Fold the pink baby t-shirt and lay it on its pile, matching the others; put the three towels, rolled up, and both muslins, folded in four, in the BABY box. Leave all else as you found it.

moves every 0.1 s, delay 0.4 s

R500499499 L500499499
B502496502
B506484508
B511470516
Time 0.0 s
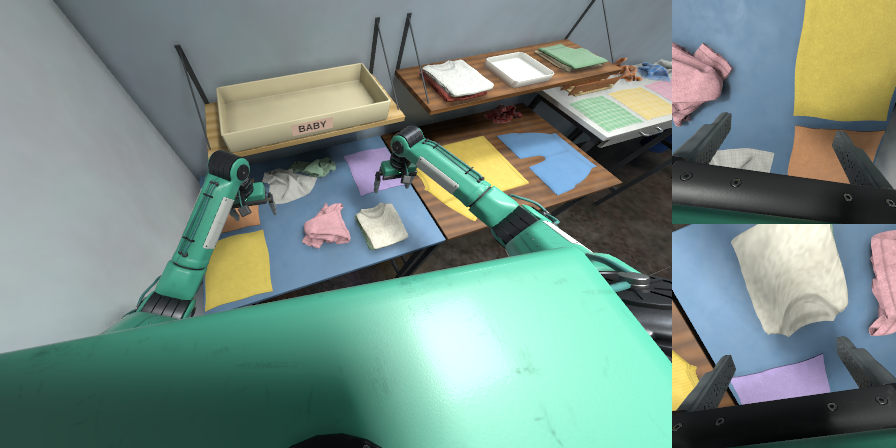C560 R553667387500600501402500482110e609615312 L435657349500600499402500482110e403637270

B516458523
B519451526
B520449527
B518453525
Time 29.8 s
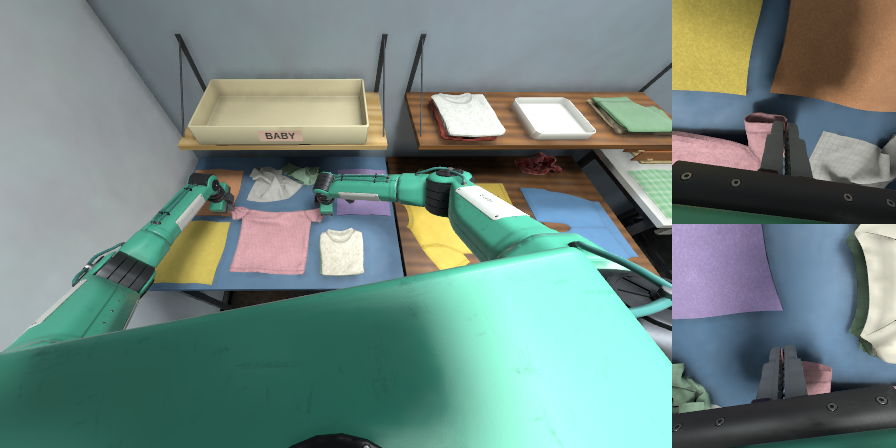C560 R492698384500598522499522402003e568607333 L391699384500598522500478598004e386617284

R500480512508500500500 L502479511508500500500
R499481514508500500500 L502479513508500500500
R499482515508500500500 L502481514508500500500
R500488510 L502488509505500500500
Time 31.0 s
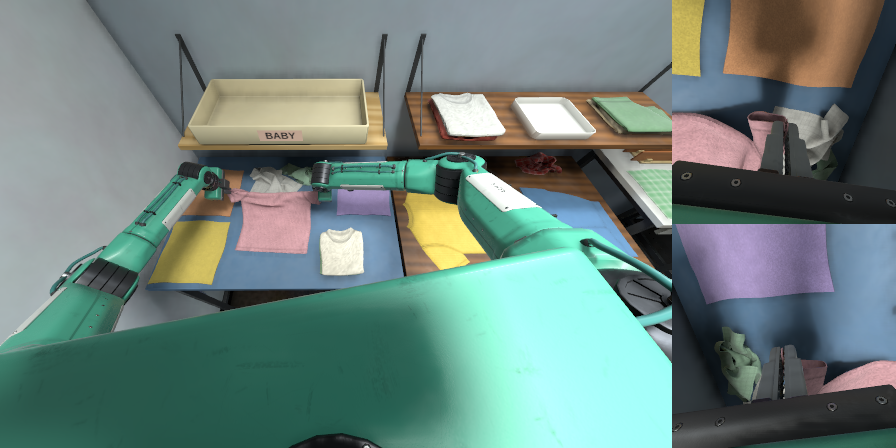C560 R491681394501591542499542409003e572599337 L392682394500591542500458591004e380615279

hold
hold
hold
hold
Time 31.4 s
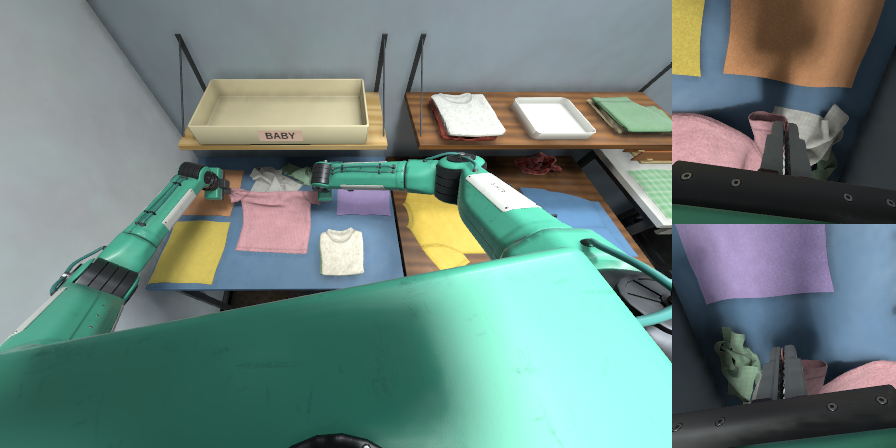C560 R491681394501591542499542409003e572599337 L392682394500591542501458591004e380615279

hold
hold
hold
hold
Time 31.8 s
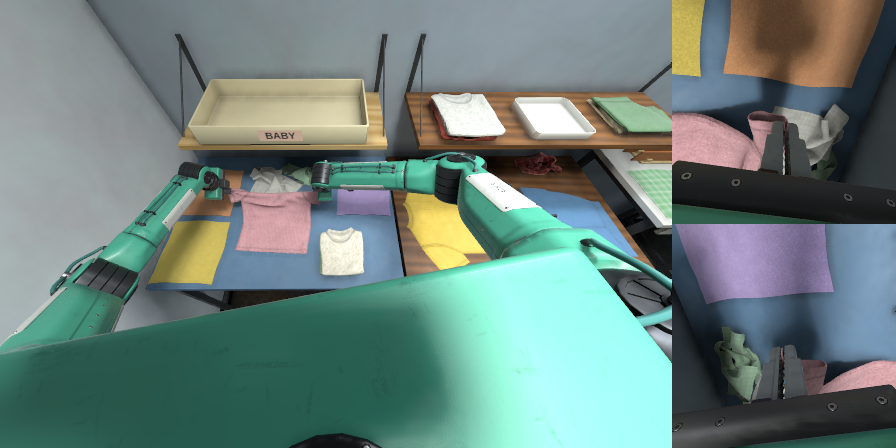C560 R491681394501591542499542409003e572599337 L392682394500591542501458591004e380615279

hold
hold
hold
hold
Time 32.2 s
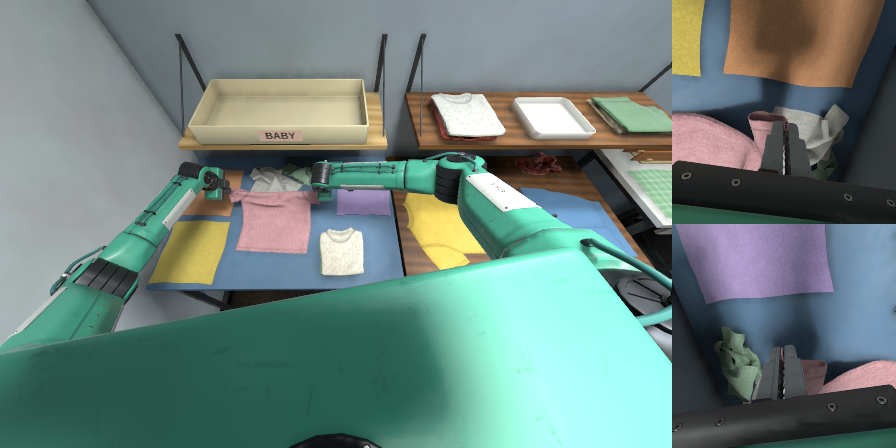C560 R491681394501591542499542409003e572599337 L392682394500591542501458591004e380615279

hold
R497502499498499502500 L504502498498500498500
R493505499496499504500 L507505498496501496500
R492507498495499505500 L509507498495501496500
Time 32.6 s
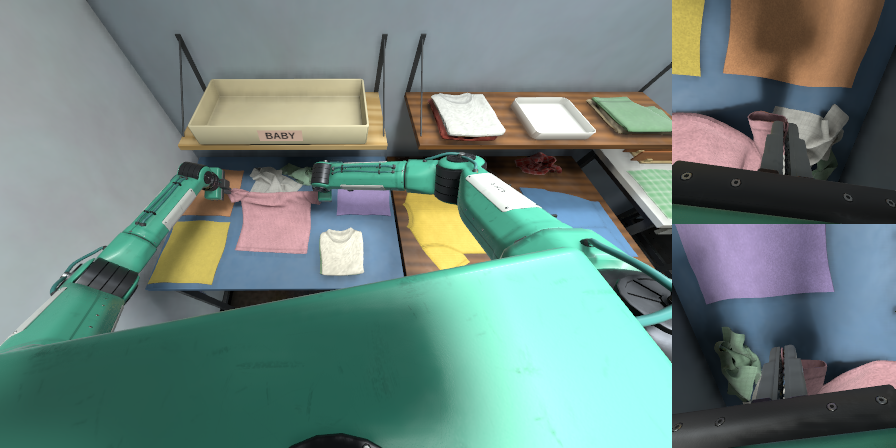C560 R491681394501591542499542409003e572599337 L392682394500591542501458591004e380615279

R492507498495499505500 L509506498495501496500
R492506499495499505500 L509506498495501496500
R493505499496499504500 L508505498495501496500
R496503499497499503500 L505502498
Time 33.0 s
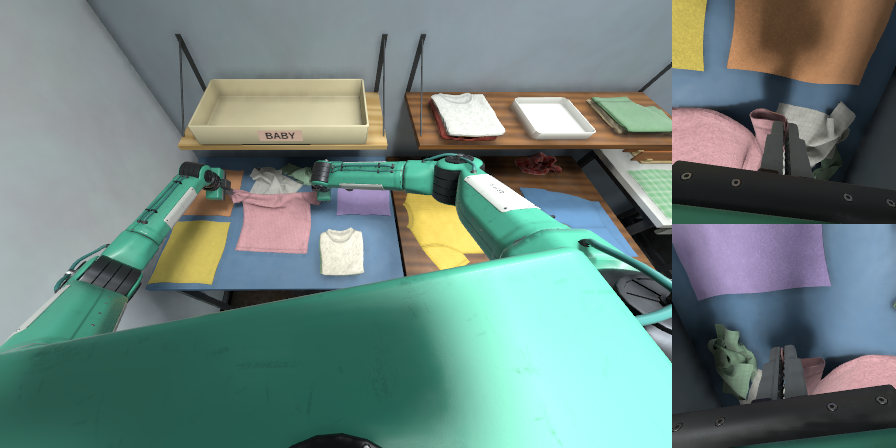C560 R489683394497592538499538408003e571600337 L394684394504592538500462592004e381615281

L503500498499500499500
L501499498
hold
hold
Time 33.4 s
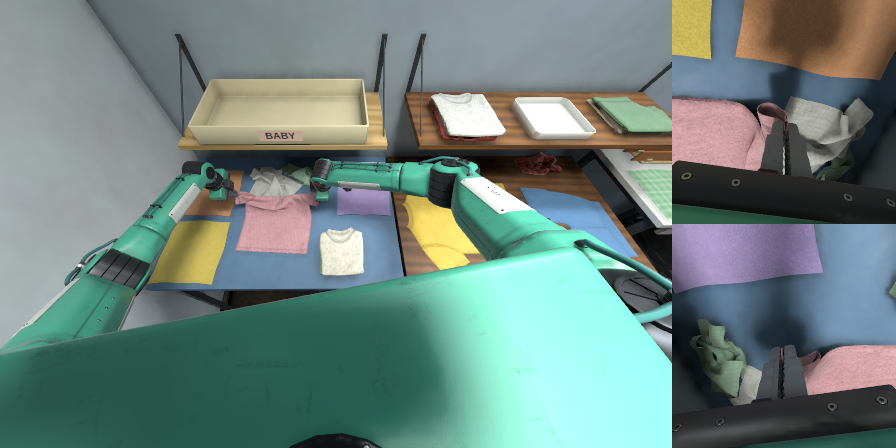C560 R485686394491594532498532405003e569602336 L397687393510594531499469595004e384615284

hold
hold
L500498499
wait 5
R502506494495500499500 L500506494495500501500
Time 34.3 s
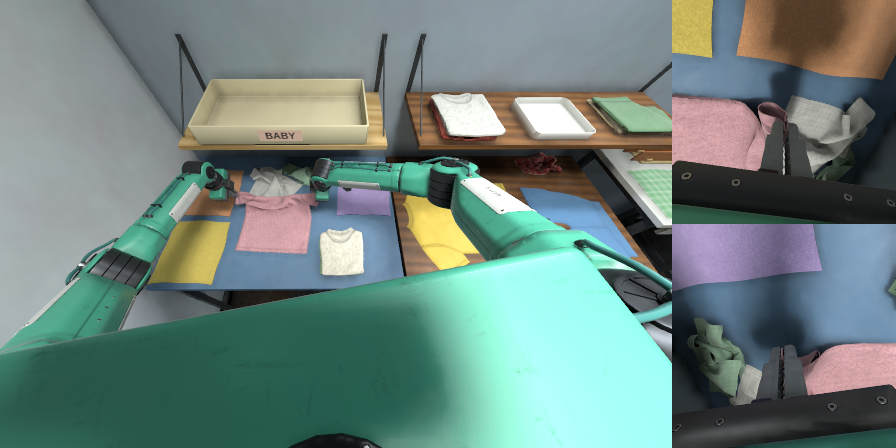C560 R485686394490595531498531405003e569602336 L397687393510595531499469595004e385615285

R503512489490500498500 L499513488490500502500
R503514487489500498500 L498514486489501502500
R503513487489500497500 L498511486489501503500
R503510486489500497500 L498509485489500503500
R502508485490500497500e485501499 L497508484489500504500
R503507484490500496500 L498507484490500504500
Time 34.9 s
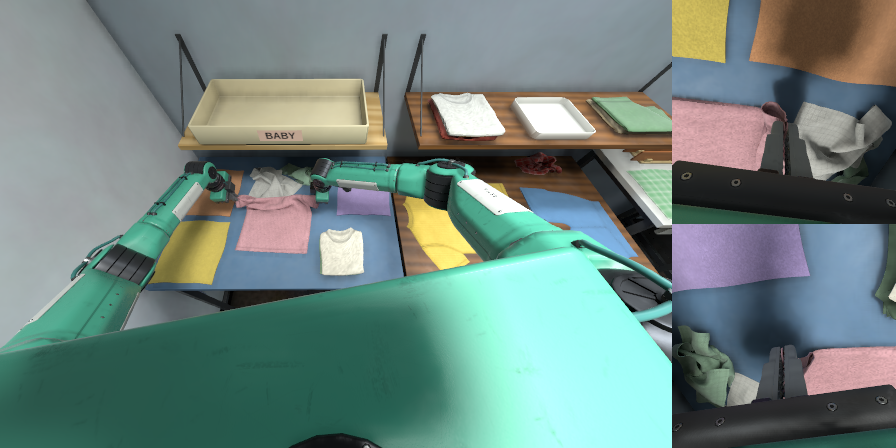C560 R485690391491597522498522402003e567603336 L396691390509597522499478598004e387615287

R502506484490499496500 L498506484491500504500
R502506483491500497500 L497506483491500503500
R502504484492500498500 L498504483491500502500
R502503484492500499500 L498504483492500501500
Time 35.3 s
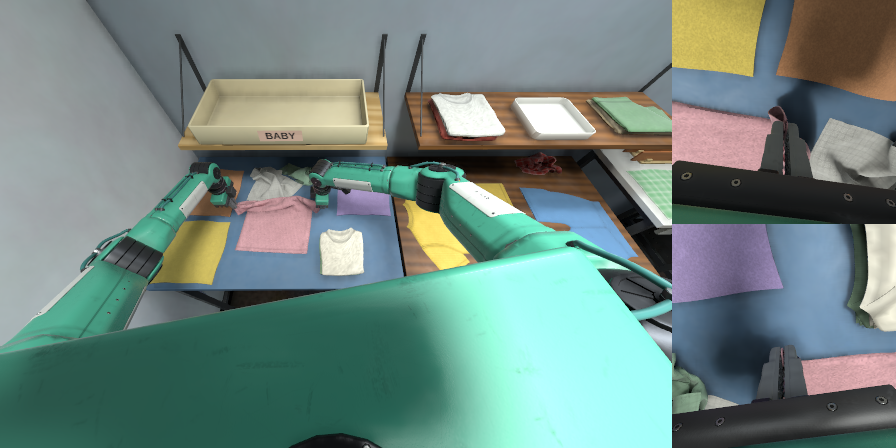C560 R486695385496600506499506400003e562605335 L395696384504600506501494600004e390614291

R503503484493500500500 L498504483493500501500
R502503484493500500500 L497504483493500500500
R502502485493500500500 L497503483493500500500
R502501485494500500500 L497503484494500500500
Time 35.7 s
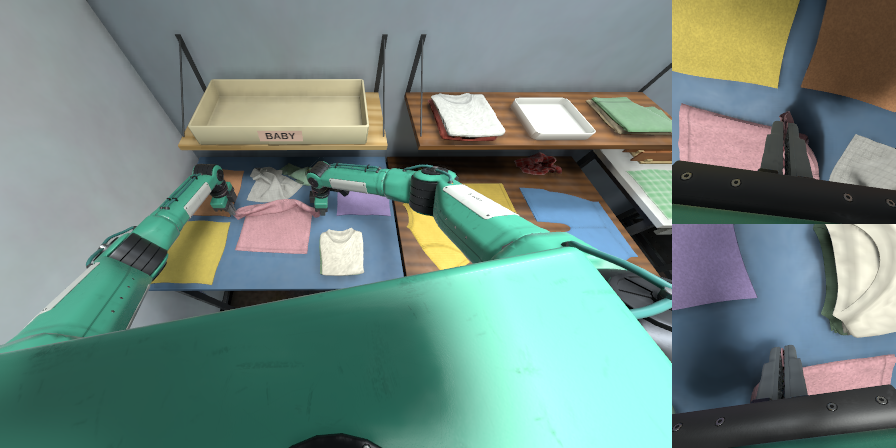C560 R487698378500600493500493400003e558606334 L394699377500600493500507600003e392613292

R502501485495500500500 L497502484495500500500
R502500490 L499500490497500500500
R501499496
L501498499
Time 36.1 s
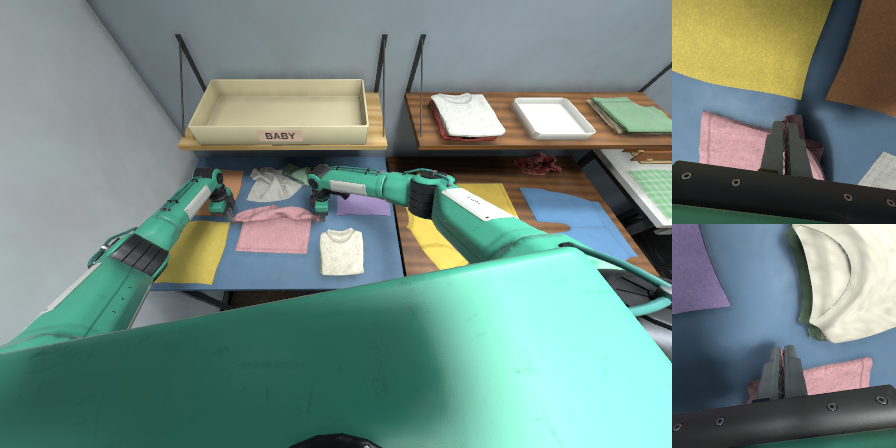C560 R487700372500598482499482402003e558608333 L392701370500599483500517599003e392614292

hold
hold
hold
hold
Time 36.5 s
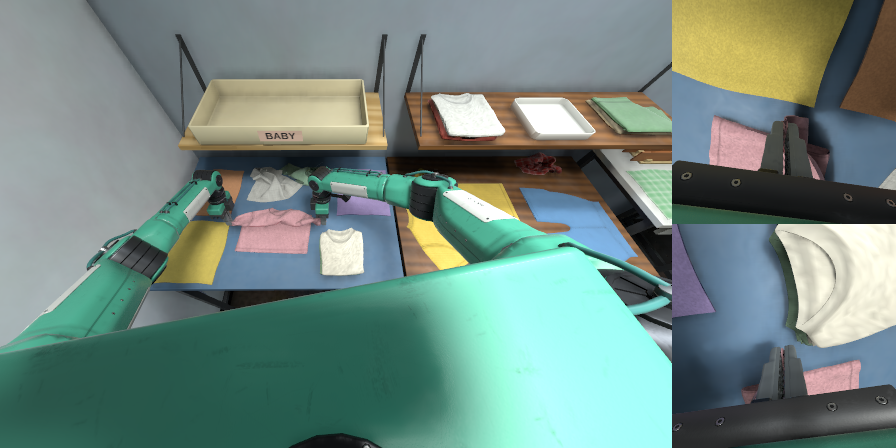C560 R488700369500598479499479402003e559610332 L391702367500598479500521598003e392614291

hold
R501503504499500500500 L500502503499500500500
R502507508498500500500 L500506507498500500500
R502509509498500500500 L501508509497500500500
R502509508498500500500 L501506507
R502508508498500500500 L501502504499500501500
R501507507498500500500 L501500500499500501500
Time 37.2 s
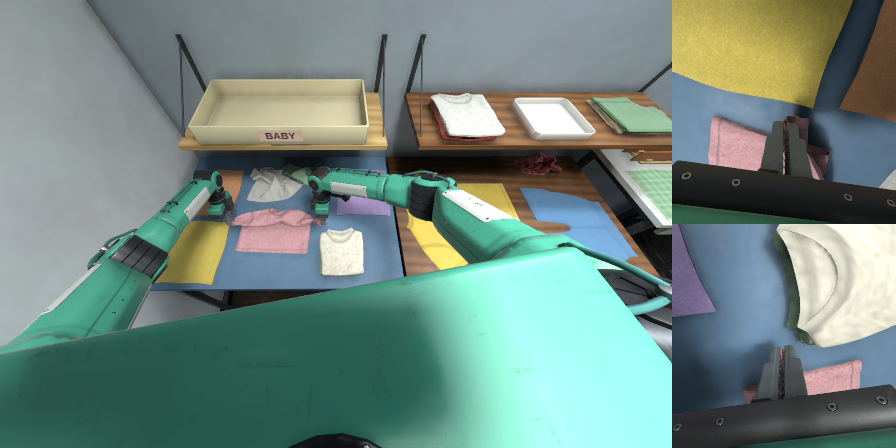C560 R488701370500598479499479402003e558610332 L391703368500598479500521598003e393614293

R501503504
R501500500
hold
hold
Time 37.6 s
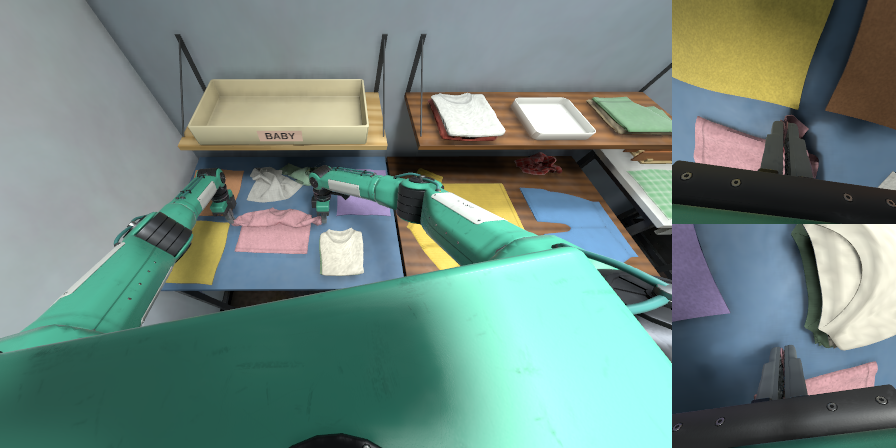C560 R488705374500597475500475403003e550611330 L390706372501597476500524597003e407608304

hold
R501499499500500500537 L501497495500500500537
hold
hold
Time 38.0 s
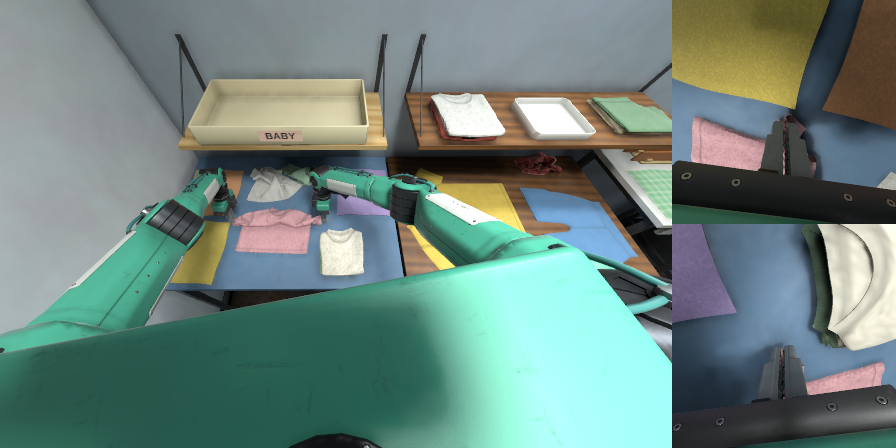C560 R488706375500597474500474403003e547611330 L391707373500597476500524597003e412605308

L502496496
hold
hold
R501497499 Le497502498
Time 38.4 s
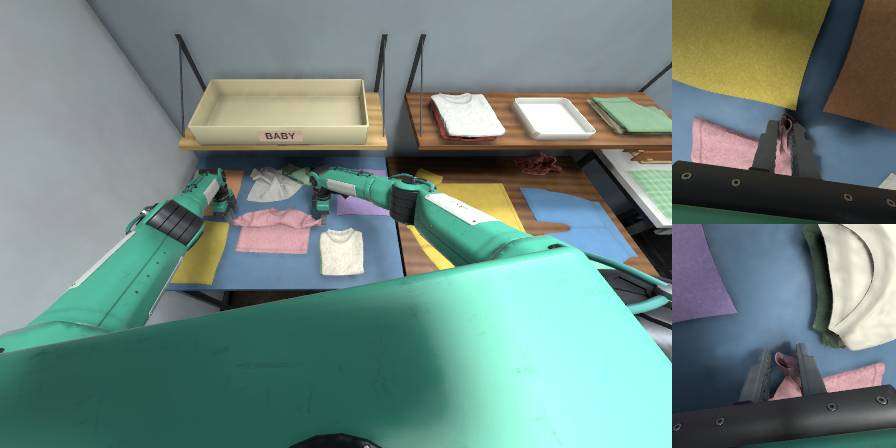C560 R488707375500597474500474403038e547611330 L390707372500597475500525597025e412605308

R502492499501502500500 L500492496501498500500
R503487498502503500500 L499486495502497501500
R503485498502504499500 L497483493502497501500
R503485498502504499500e511492506 L498484495503496501500
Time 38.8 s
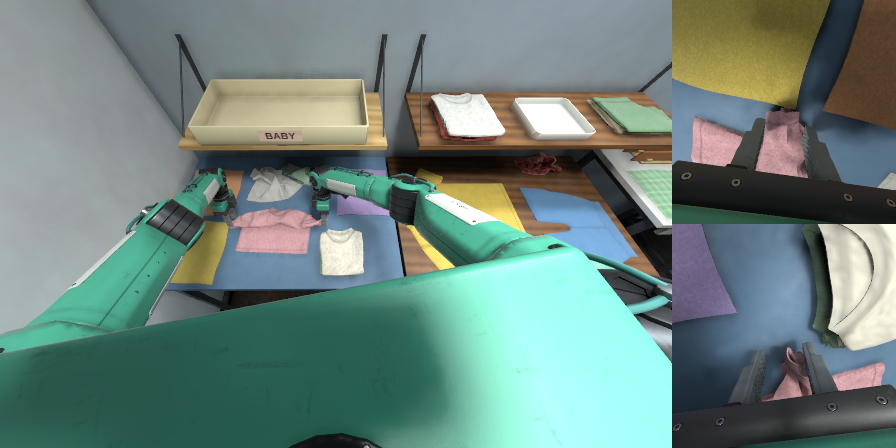C560 R488706375500597474500474403040e547611330 L391707373500597475500525597040e412605308

R505479499504507499500 L498479497504492501500
R505472499506512498500 L497472496505488502500
R503475498505514497500 L498475494505486502500
R500485495503513497500 L501486492504486502500
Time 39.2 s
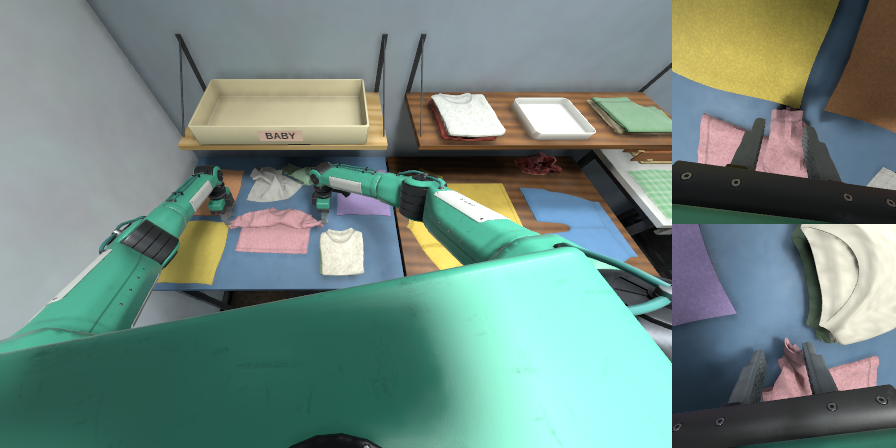C560 R489701375500597477494477403040e553609332 L390701372499598478496522597040e398610299

R497491493503513498500 L503492491503486502500
R496493492503514498500 L504494490503486502500
R494494488502515498500 L505494488503485502500
R493494485502515498500 L506494487502485502500
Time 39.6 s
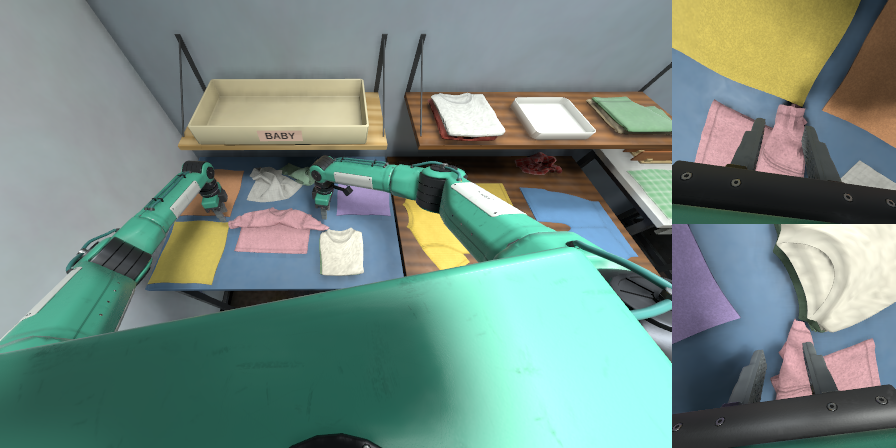C560 R490692375500599484477485404040e563605335 L388692370500599485478515597040e385611289

R492494484502515498500 L507495486502485501500
R492495483502516498500e498501499 L507495486502485501500
R491497483502516499500 L507497485502484501500
R491497484502515499500 L507497486502484501500
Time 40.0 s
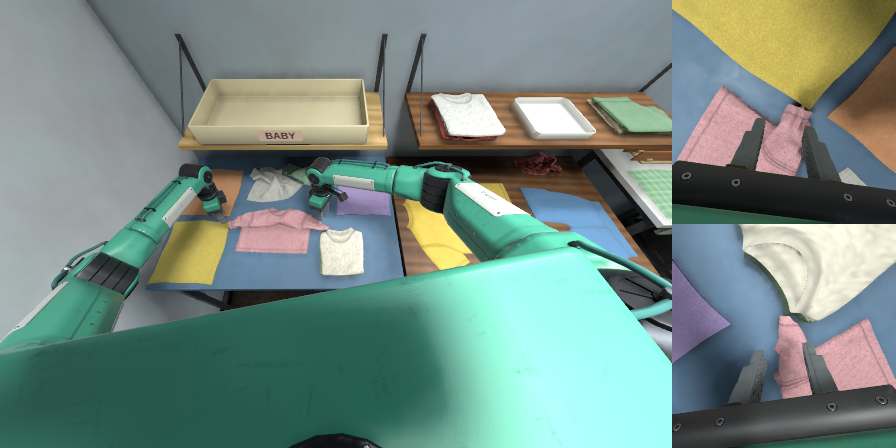C560 R487689371500599488456489411040e565605335 L390690365499599489457509590040e380614281

R491497484502516499500 L507498486502484501500
R492498485502516499500 L507498487501485501500
R493500486501515499500 L507499488501485501500
R493500487501514499500 L506500489502485501500
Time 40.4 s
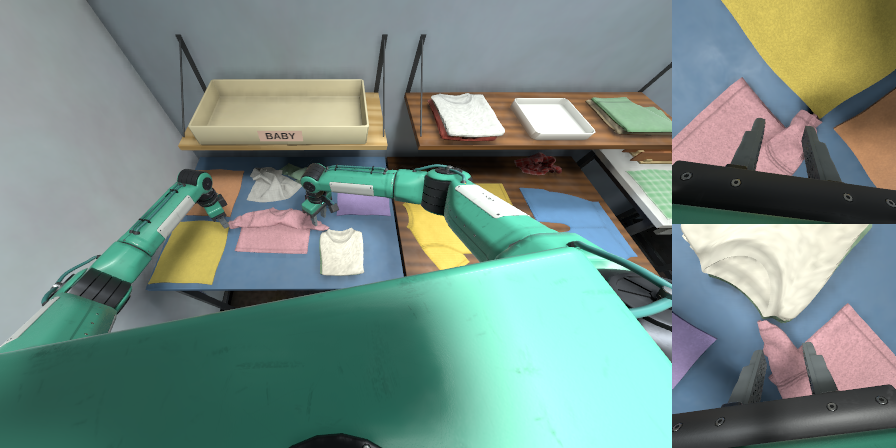C560 R483688364500600491436493424040e566606334 L393689360499600492437506577040e377617274

R493501488502515499500 L506501488502485501500
R493503487502515499500 L505502488502485501500
R494505487502515499500 L505504488501485501500
R494505488502515499500e494506496 L505504489501485501500
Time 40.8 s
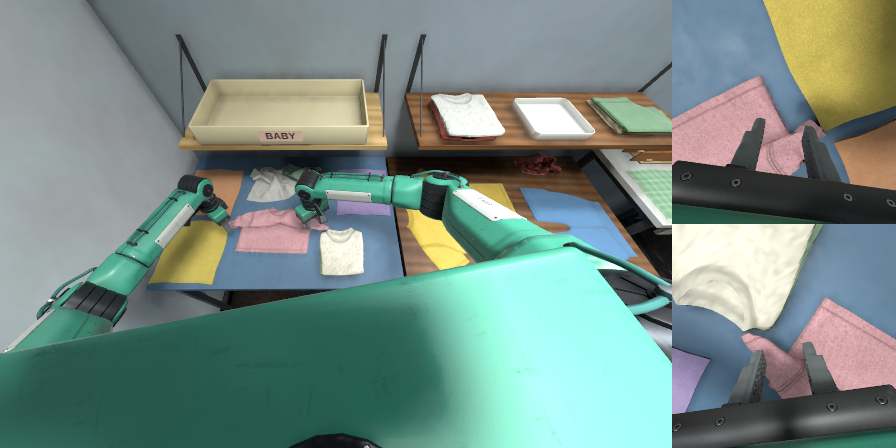C560 R479687358500600493420496441040e565609332 L396688355499600494420503560040e375619268

R493506488502515500500e493506496 L506505490502485500500
R493507488501515500500 L506507490502485500500
R494509488501515500500 L506507490501485500500
R494510488502515500500 L506508489501485500500
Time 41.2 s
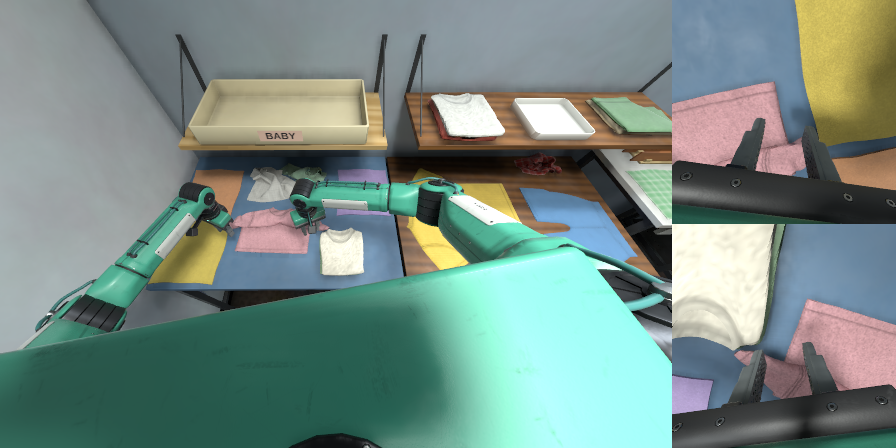C560 R476689353501600496408499461040e563613330 L397690350499600497408500540040e375622263

R493511488502515500500 L506509489502485501500
R493511489501515500500 L505510490502485501500
R496507492501510500500 L504507493500490500500
hold
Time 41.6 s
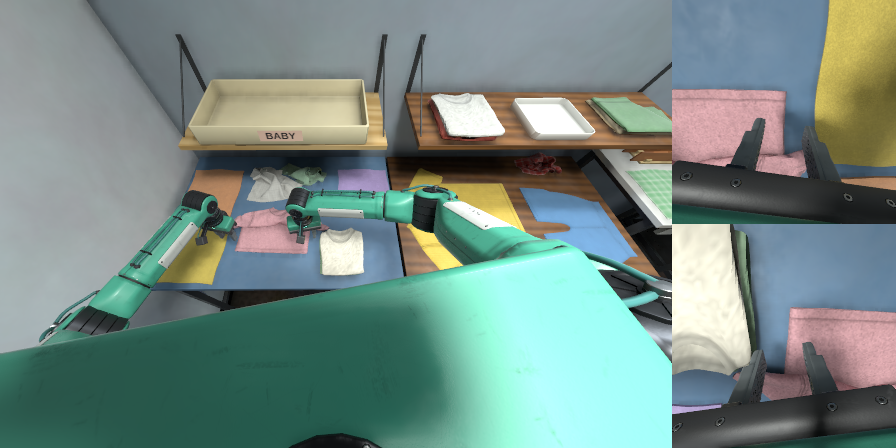C560 R473693348500600498401500483040e561616328 L400693346499600498402499518040e376626258

hold
hold
R499511498 L502511502501500499500
R496522498 L502523504
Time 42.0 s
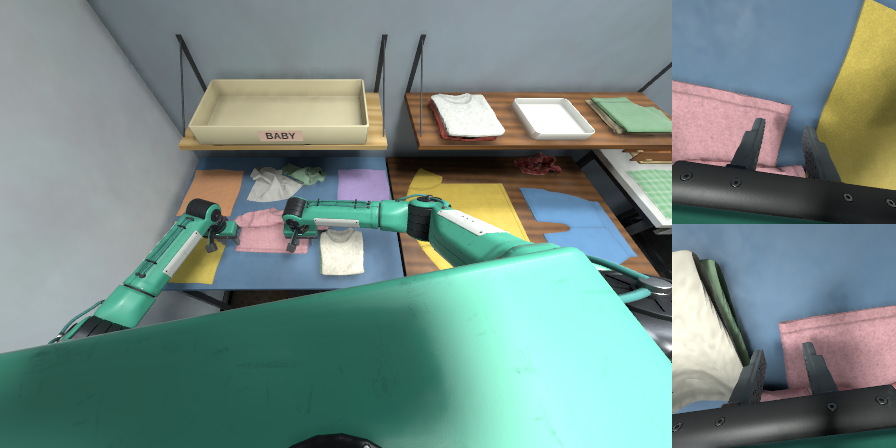C560 R470697345500600500400500501040e558620324 L401697343499600500400499500040e378629254

R496524497 L502525503
R498519499 L501521503
R500516499e493503497 L502517501
R501513499e494502498 L501512499500501500500
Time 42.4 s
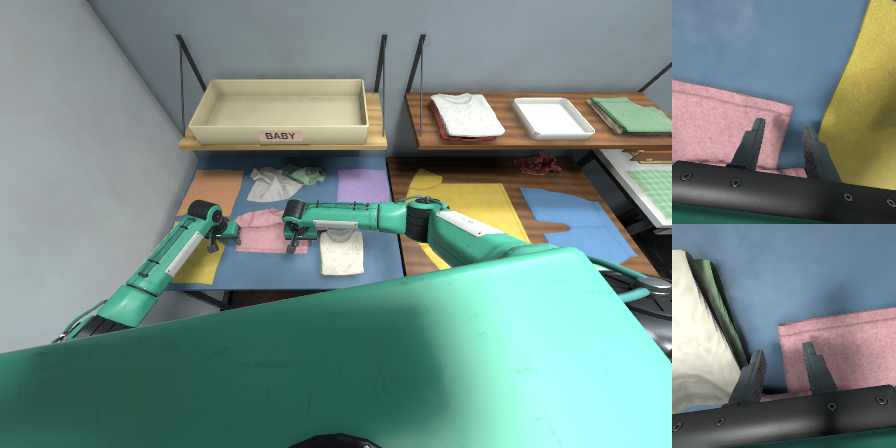C560 R469701344500600500400500501040e557621323 L401701343500600500400500500040e379629254

R501509499e495502498 L501509499
R501507499 L501506499
L501503499
hold
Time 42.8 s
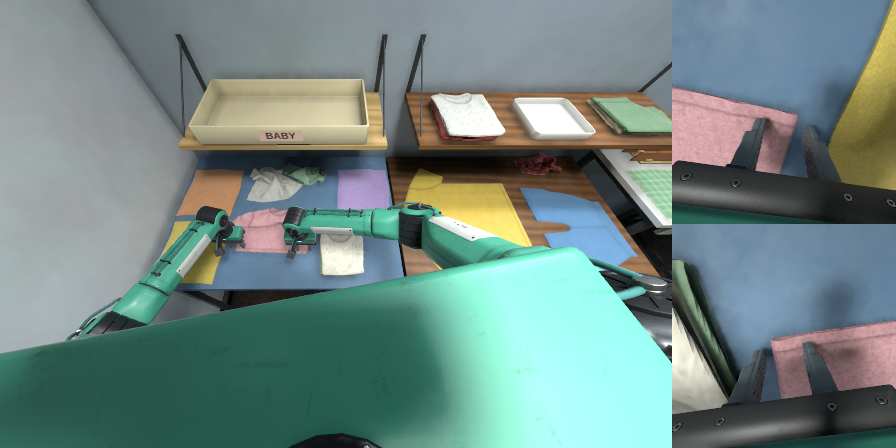C560 R468709344500600500400500501040e553624320 L402710344500600500400500500040e383632256

hold
R501504499500500499492 L501502500500500500492
hold
L500502499500500501492
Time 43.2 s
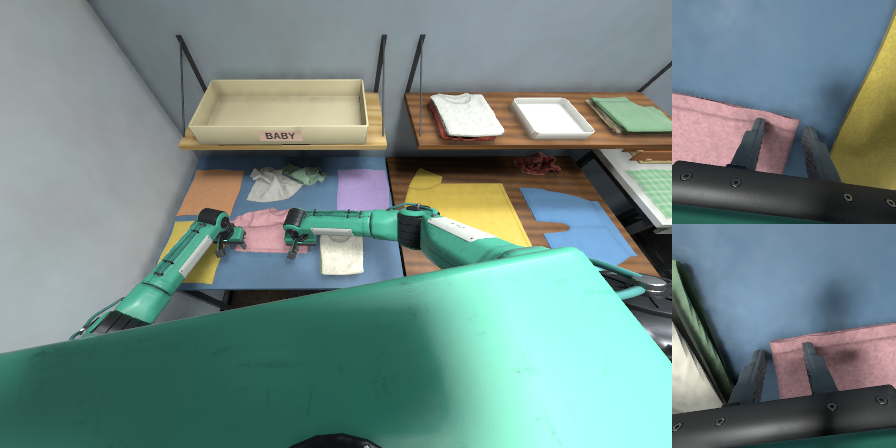C560 R468711345499600500400499500040e552624320 L401712345500600500400500501040e384632257

R503504499500500499492
L499502499500500501492
R503504499500500499492
L499502498500499501493
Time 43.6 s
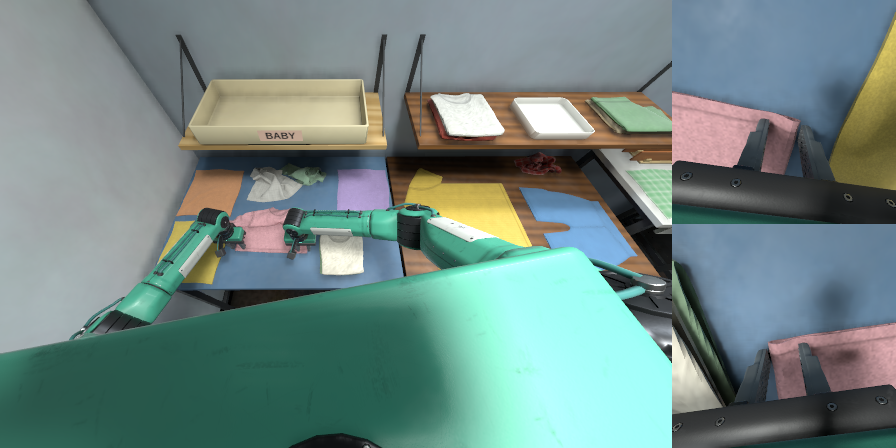C560 R468711345499600500400499500032e552624320 L402712345501600500400501501025e384632257

R504504499500500499493
L499502499500500501496
R504504499500500499496
L499502498500500501497
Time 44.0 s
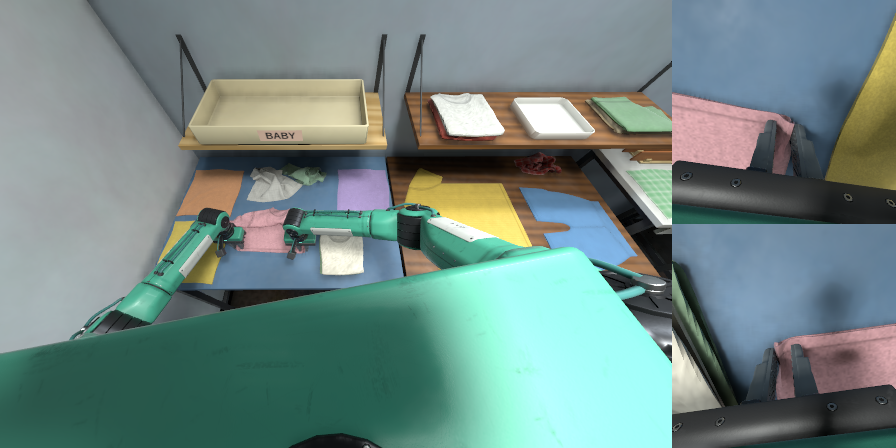C560 R467711345499600500400499500016e552624320 L402712345501600500400501501011e384632257

R504504499499500498497
hold
hold
hold
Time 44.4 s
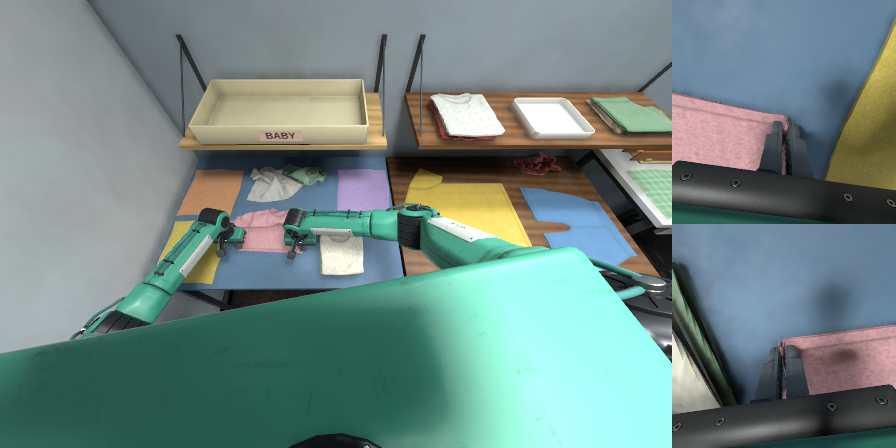C560 R467710345498600501400498500005e552624320 L402712345501600501400501501003e384632257

R505503499
L498501498
hold
R504502499
L499501499
hold
R504501499
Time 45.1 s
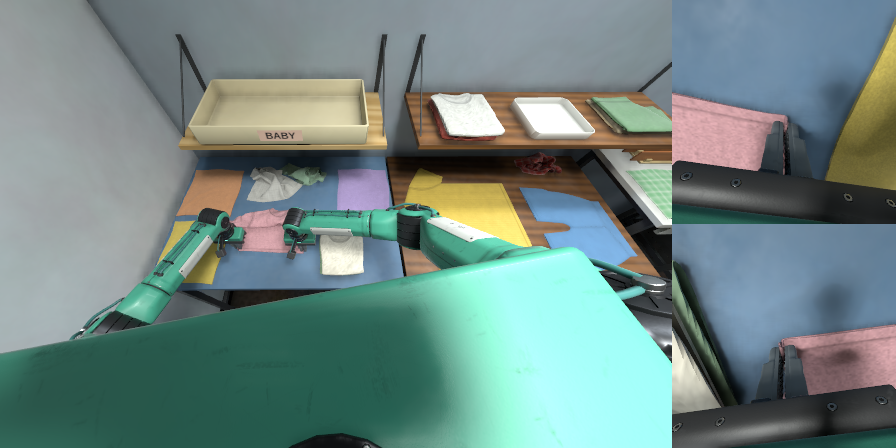C560 R467710344499600500400499500004e552624320 L402711345501600501400501501003e384632256

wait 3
R503498493 L500497492
R502494487 L501493485
R502493483 L501492483
R502493482 L501493482
R502496483 L500495482
R503499483 L499498482
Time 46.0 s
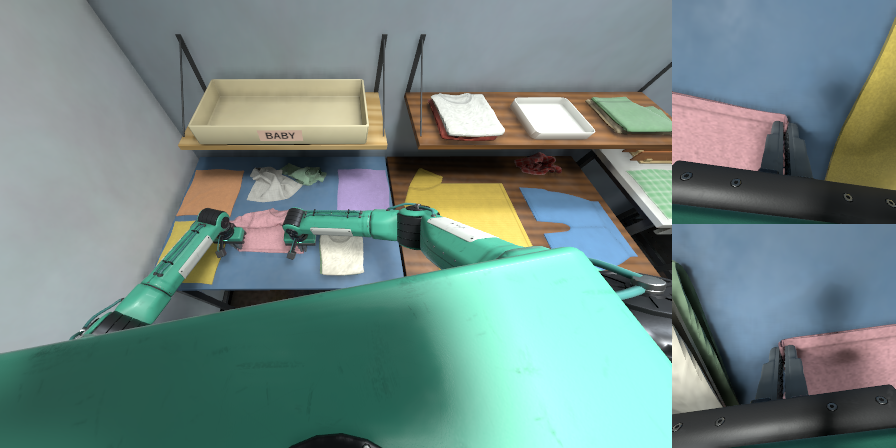C560 R468710343500600500400500500004e553624320 L402711344500600500400500501003e383632255

R502500482 L499499481
R502499481 L500499481
R502499481e502502498 L499498481
R502499480e502502498 L499498480
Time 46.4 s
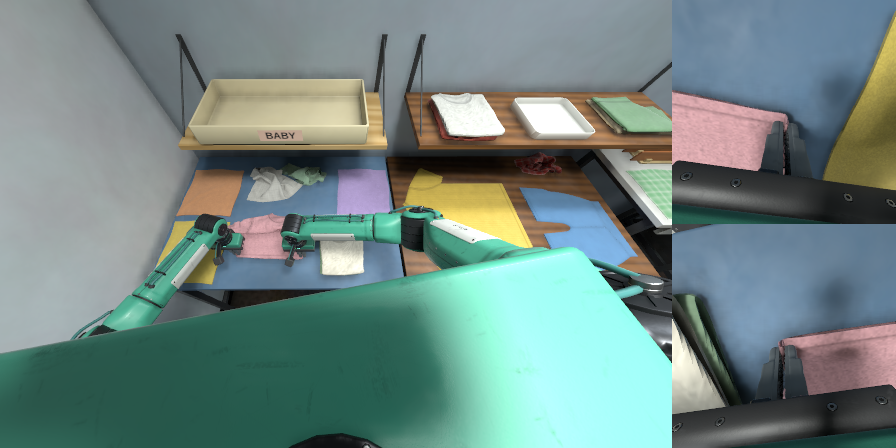C560 R467708336500600500400500500004e555626319 L403709336500600501400500501003e380632248

R502499480e502503496 L499499480
R502499480e501504495 L499499479
R502499479e501504495 L499499478
R502500478 L499499478
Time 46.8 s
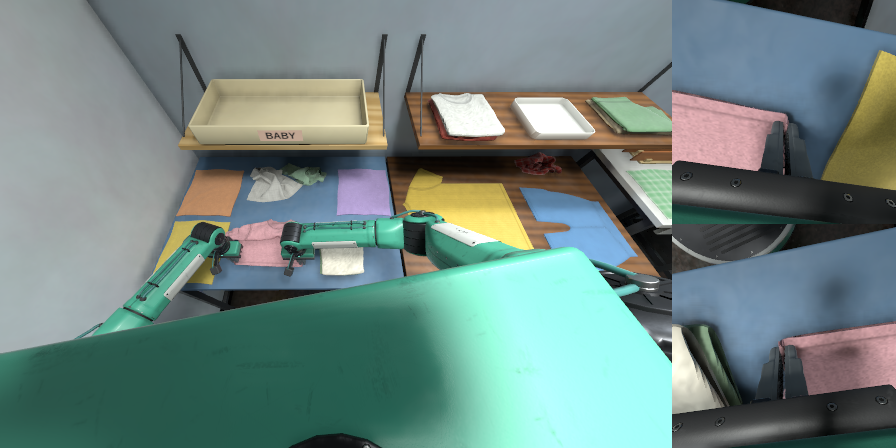C560 R468708328500600500400500500004e557627317 L403709329500600501400500501003e377632241

R502499478 L500499478
R502499478 L500498478
R502499477 L499498478
R502500478 L499499479
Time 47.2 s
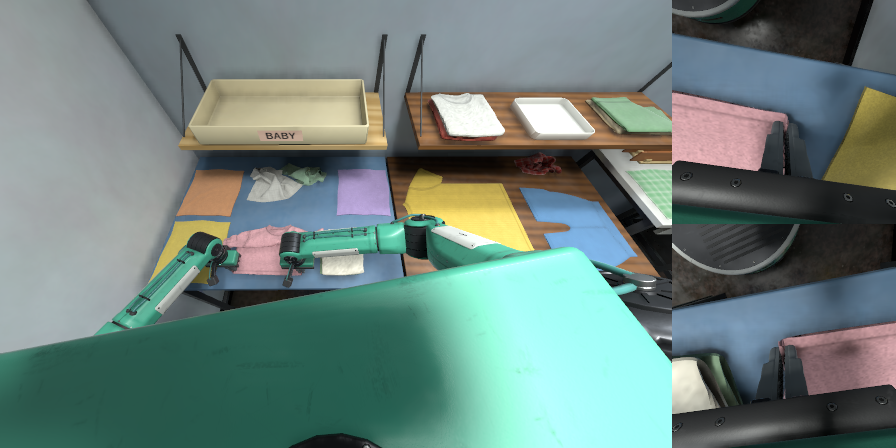C560 R468708320500600500400500500004e557629315 L403709320500600501400500501003e374630234

R501500486 L499499486
hold
hold
R502499500
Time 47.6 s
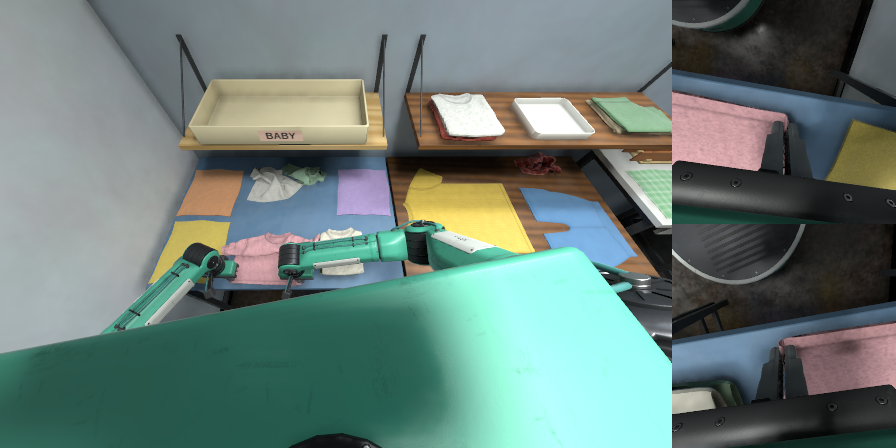C560 R468708311500600500400500500004e558632312 L403709311500600501400500501003e371628227

hold
hold
R501488504498500500500 L499487503498500500500
R500477510496500500500e501490513 L498476508496500500500
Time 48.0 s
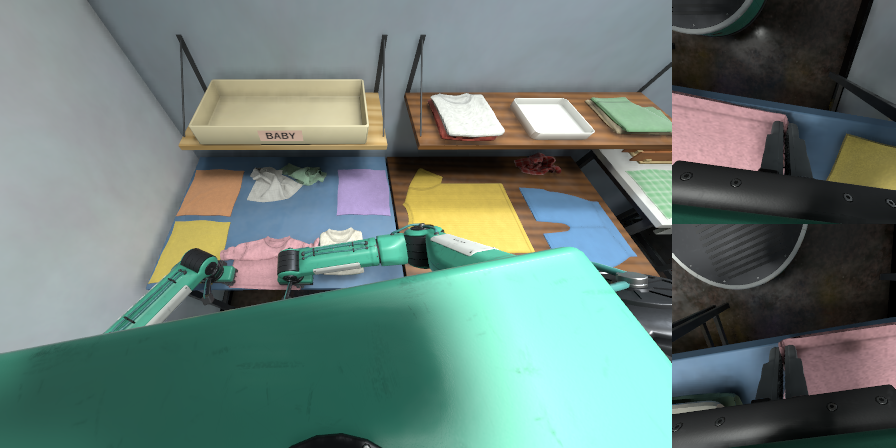C560 R467708307500600500400500500004e558633311 L403709307500600500400500501003e371627224

R500473512495500500500e500488515 L498472510495500501500
R500473512496500500500 L498471510495500501500
R500472510496500499500 L498470509496500501500
R499470509497500499500 L498469507497500501500
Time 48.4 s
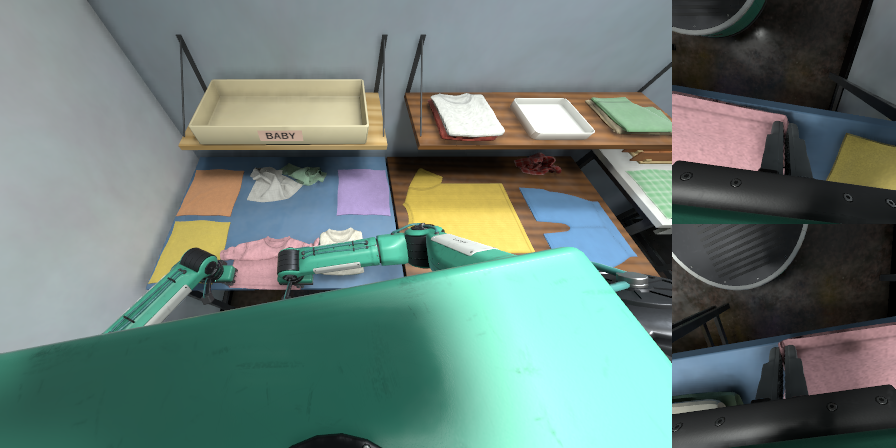C560 R467706308500600498400500500004e559632312 L403707308501600499400501501003e370627225

R499470508498500500500 L498468507498499500500e493492514
R500470509499500500500 L498467508498499500500
R500469509 L499467508
R499468508e497487512 L499467508
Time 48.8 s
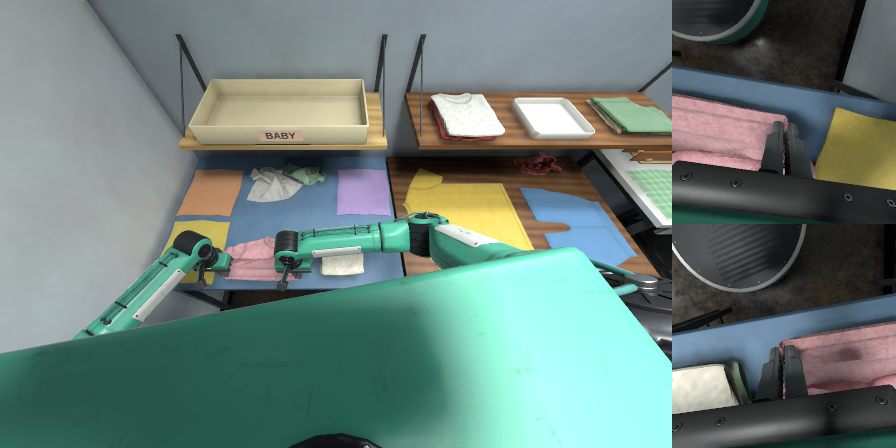C560 R467694313500600492400500500004e559628317 L402695312500600493400501501003e368625231

R499466509e496485513 L498465508
R500467509e496486512 L498464508501500501500
R500466508 L498463508
R500465508501500500500 L498463507501500500500
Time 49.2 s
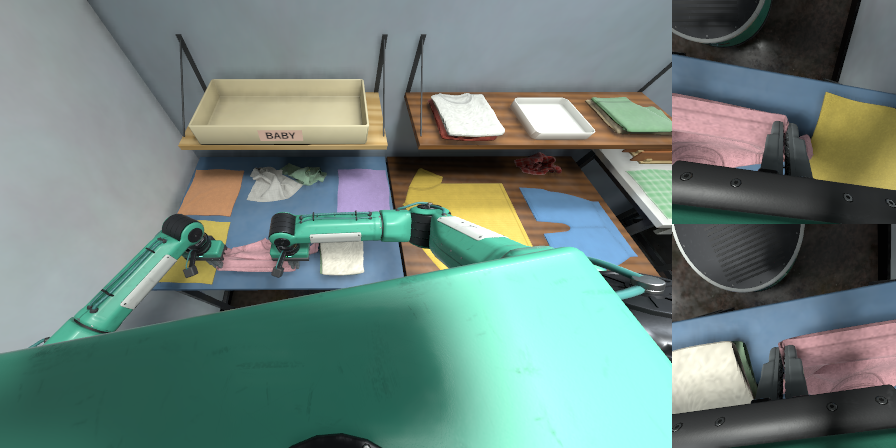C560 R466681317500599490400500500004e559623321 L402682316501599490400501501003e366622235

R500465507502500499500 L498463507501500500500e488482514
R499464506 L498463505e481472515
R499464504501500500500 L498462503501500501500e481471513
R500465502502500500500e496478515 L498462502502500500500e483473510
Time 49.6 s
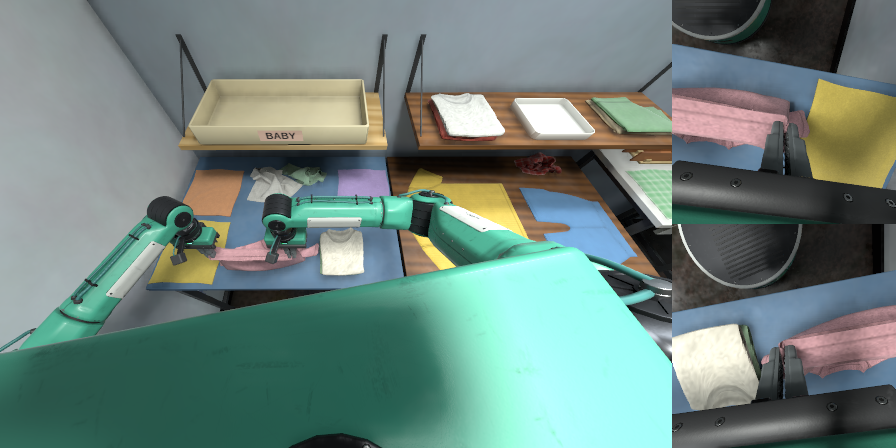C560 R465666321499599490400499500004e558618326 L401668320500600491400500501003e363619240

R501465501e496466522 L499462500502500500500e485473508
R501464501502500500500e496459523 L499462499503500500500e485472507
R500464500503500500500e495462520 L499463499503500500500e487473505
R500465499504500499500e494461518 L499462499504500500500e490478503
